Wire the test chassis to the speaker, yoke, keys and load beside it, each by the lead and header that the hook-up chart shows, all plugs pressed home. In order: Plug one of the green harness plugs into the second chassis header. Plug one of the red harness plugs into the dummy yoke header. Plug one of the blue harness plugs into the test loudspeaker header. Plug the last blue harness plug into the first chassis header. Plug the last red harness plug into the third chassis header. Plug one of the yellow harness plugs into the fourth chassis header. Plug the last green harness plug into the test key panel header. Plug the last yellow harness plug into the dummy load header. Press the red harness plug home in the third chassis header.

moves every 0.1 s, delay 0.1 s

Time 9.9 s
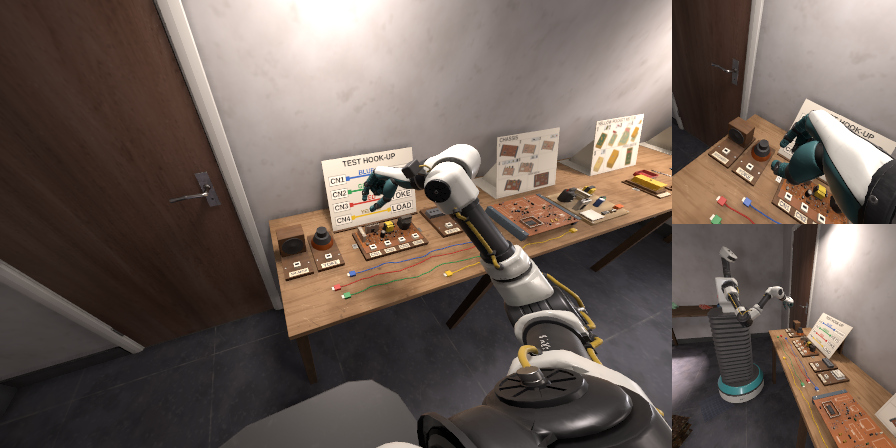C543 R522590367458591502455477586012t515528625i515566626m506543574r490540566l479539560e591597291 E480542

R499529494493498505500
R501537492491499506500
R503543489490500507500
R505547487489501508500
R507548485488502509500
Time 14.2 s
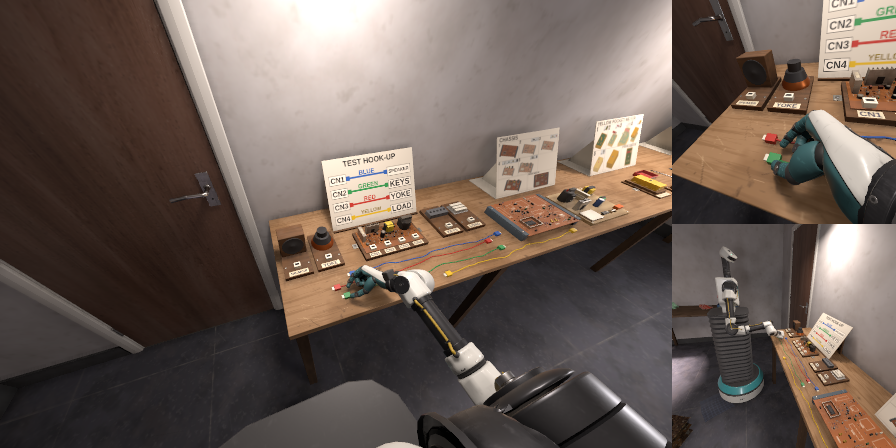C543 R513665347432571479471500596012t515528625i515566626m506543574r490540566l479539560e575626257 E480542

R498502499
R498501499
R497501499
R497502499
R498502500
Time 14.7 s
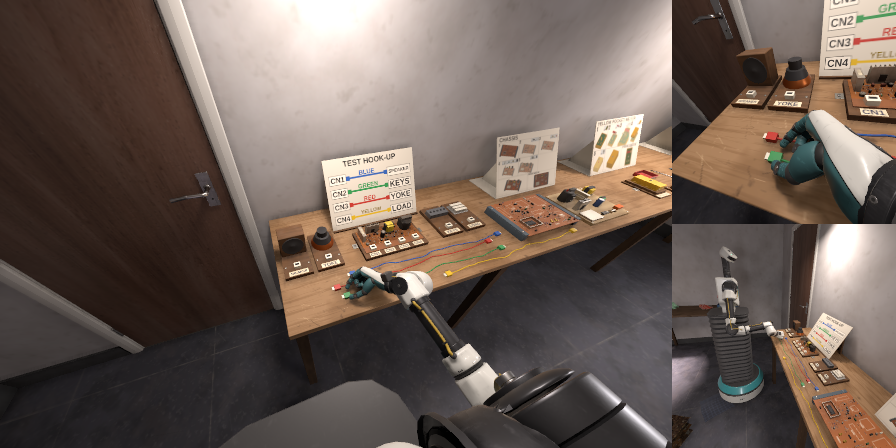C543 R512667347432571479471500596012t515528625i515566626m506543574r490540566l479539560e573627256 E480542

R498502500
R498502500
R498502499
R499501499
R499502499
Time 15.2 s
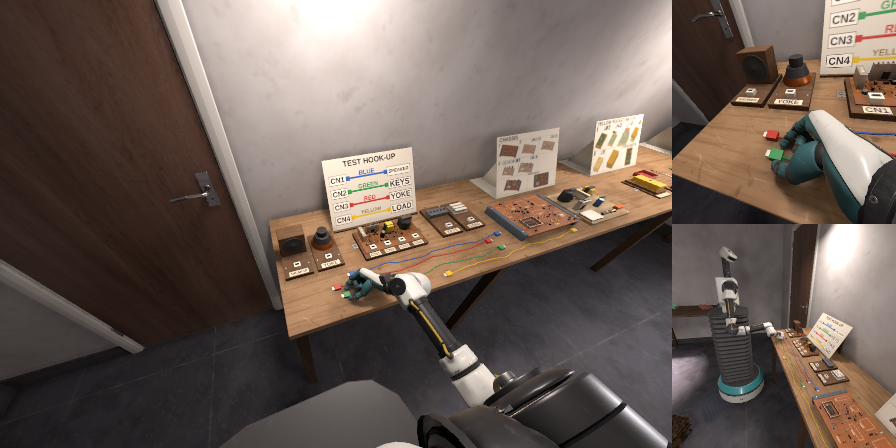C543 R511669347432571479471500596012t515527625i515566626m506543574r490540566l479539560e572628256 E480542

R499498500t499500499
hold
hold
hold
R499499499
hold
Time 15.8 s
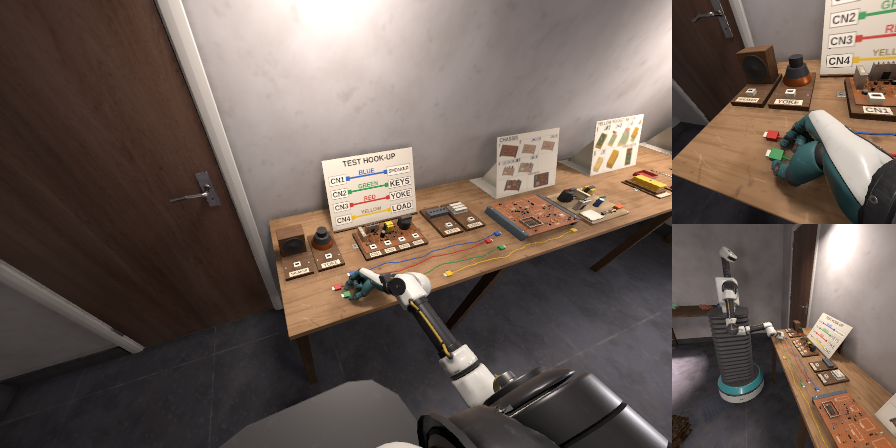C543 R511669347432571479471500596012t515528624i515566626m506543574r490540566l479539560e572628256 E480542

R499501499
R499505500
R499506500
R499506499t499500501
R499506498499501499500
hold
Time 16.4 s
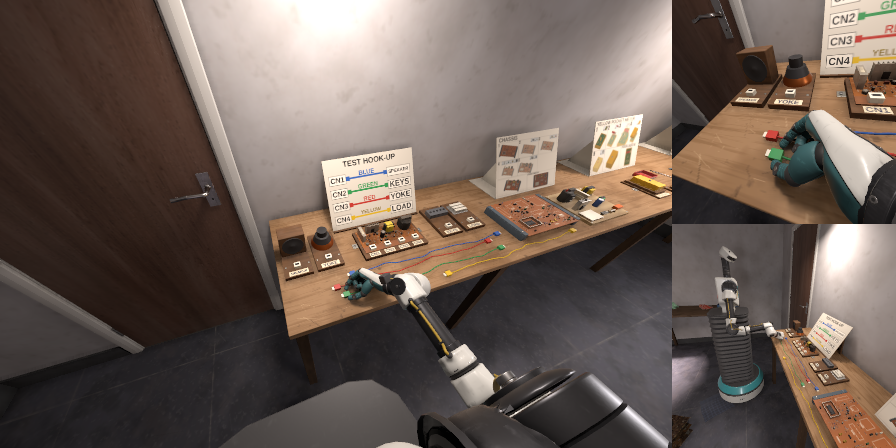C543 R511669348432570480471499596012t517527624i516565625m506543574r490540566l479539560e572628257 E480542

R499506498499500499500t497500500i499502500
Rt496500500
hold
R499505499t495500500i498503501
R499504499499501499500
R499503500t494499500
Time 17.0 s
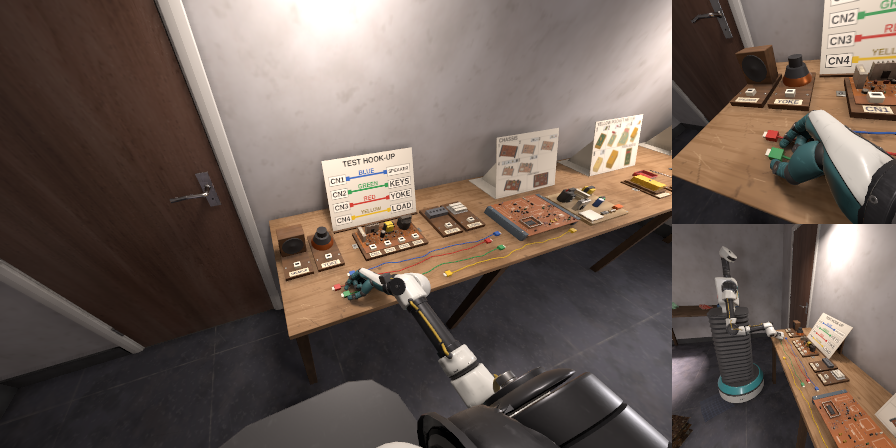C543 R511669348432570480471499596011t517528625i516565625m506543574r490540566l479539560e572628257 E480542

R499504501499501499500t494500499
R499505501500501499500
R499505500500501499500i498505500
R499505500t494501499
Ri498506501
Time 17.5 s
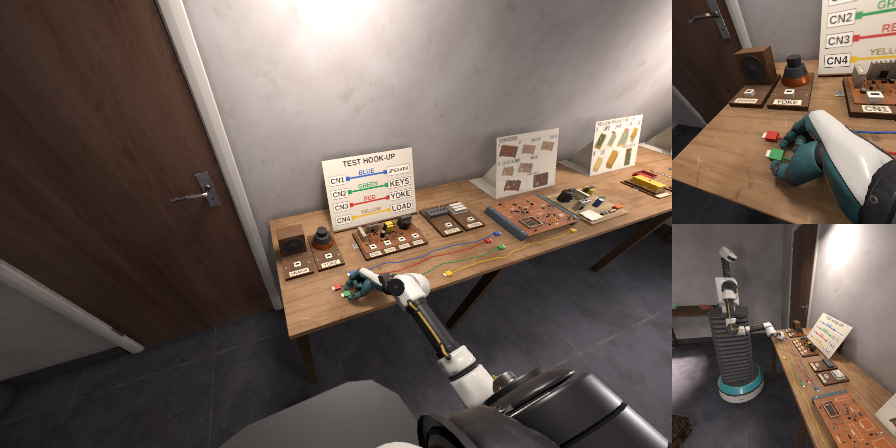C543 R511669348432570481473500596012t516527624i515564625m506543574r490540566l479539560e571628257 E480542

hold
Rt498504499i500500501r500500499l500500499
R500504500t499510498i501494498m500500497r500500497l500500498
R500501499t500514497i502490497l501500497
R500499498t500510498i501492498m500500497r500500497
R500497498t499502500i500499500m500500497r500500497l501501497
R500497499t498498501i499502501m500500497r500500497
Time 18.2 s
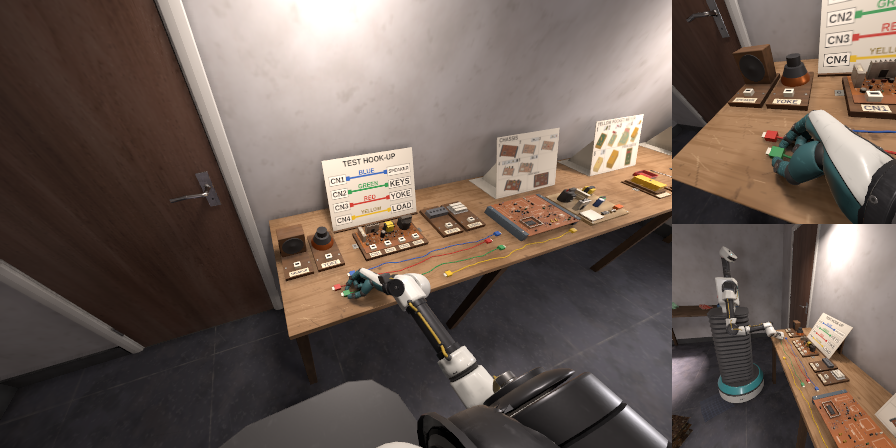C543 R511669347432571481473500596005t517532623i516561624m506543572r490540563l479539557e571628256 E480542

R500498499m500500497r500501498
Rt500498500i500502500m500500499r500501500
Rt500499500m500500501r500500501l500500501
Rm500500502r500500502l500500502
Rt499498501i499503501m500500502r500500502
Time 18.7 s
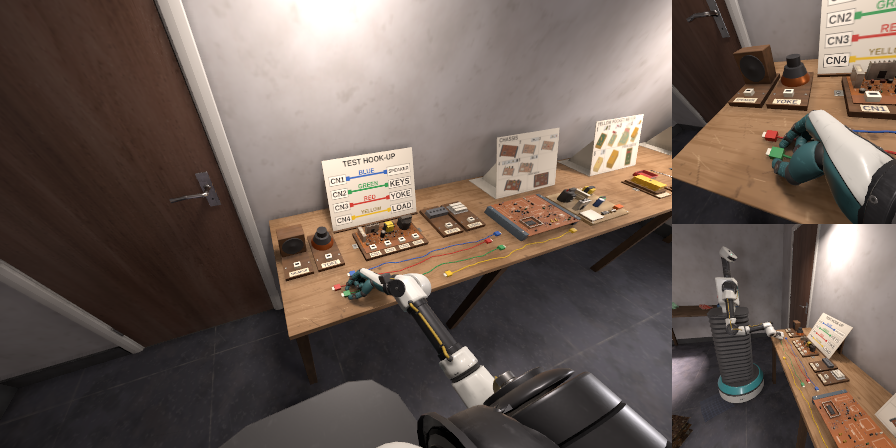C543 R512669347432571481473500596009t515530624i516563625m506544569r490541561l479540555e572628256 E480542

Rm500500502r500500502l500500502
Rm500500502r500500502l500500502
Rt500498500m500500502r500500502
Rm500500502r500500502
Rt500505500i501494500m500500503l500499501
hold
Ri500493500
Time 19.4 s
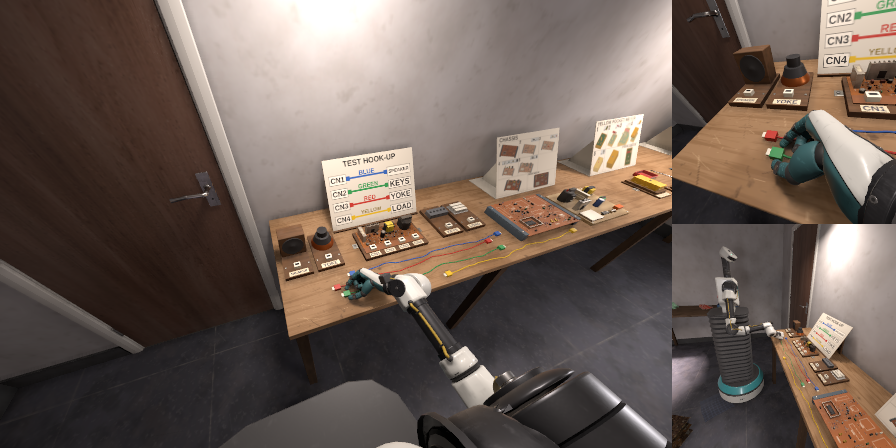C543 R512669347432571481473500596009t516530625i516564626m506543574r490541566l478539559e572628256 E480542

Ri500495500
Rt500506498i501493498m500500499
R499499500t500511497i502488496m500500497r500500497l501501498
Rt501513496i502488495
Rt500508498i501493498m500500497l501501497
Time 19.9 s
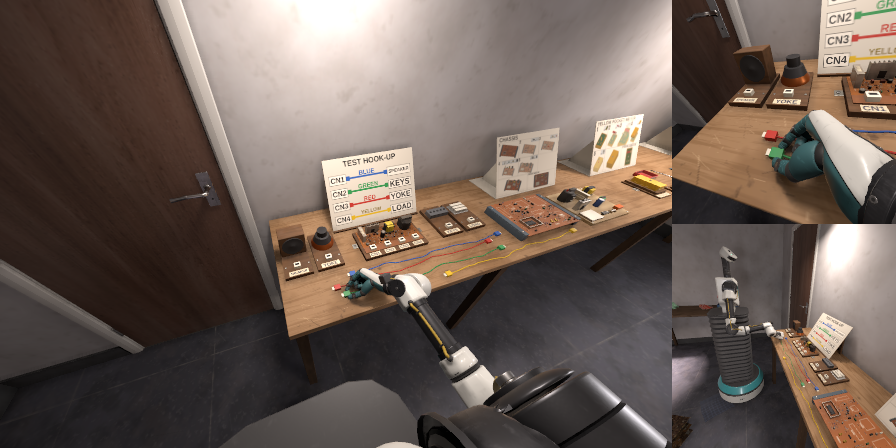C543 R512669347432571481473500596005t516532625i516560626m506543573r490541565l479539558e572628256 E480542

R499497500i501495498m500500497r500500497
R499494500m500500497l500500498
R499490500m500500497r500500497l500500498
R499486499t500507498i500493498m500500497r500500497l500500498
R499484499
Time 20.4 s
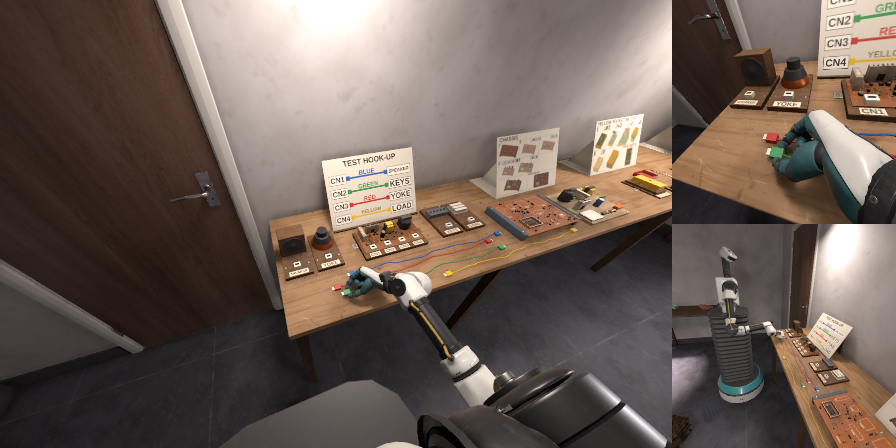C543 R511666347432571481473500596005t515532625i516561626m507544569r490541561l479540555e573627256 E480542

R500484499m500500497r500501498l500501498
R499487500
hold
R499497500
hold
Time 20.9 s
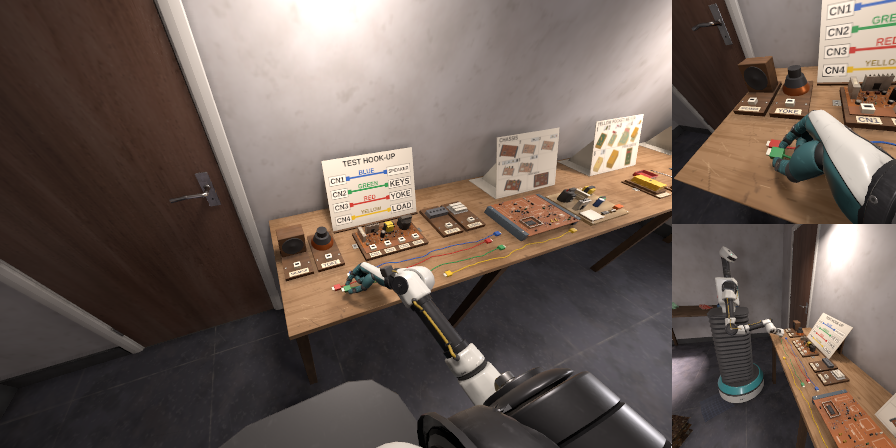C543 R511661347432571481473500596005t515532625i515561626m507544565r490541558l478541553e575626256 E480542

hold
R505487502503498499500
R511476504506495497500t502510497i502489497m500501499r499501499
R515472509513490493500t502511497l500500499
R517476513519485490500t501512496i502488496m500501498r499501498
R516481517522482489500l500501499
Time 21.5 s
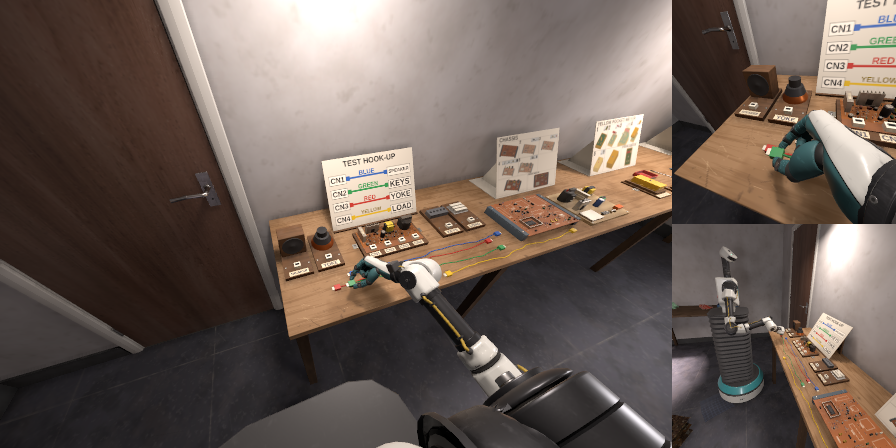C543 R516654349437576483466493594005t516533624i516561626m507544565r490542558l478541553e583621259 E480542

R515487518522482488500l500501499
R514491517523482488500t501513496i502487496r500501499
R513494516523482488500
R513495516523482488500
R512496516523482488500t501515495i502485495
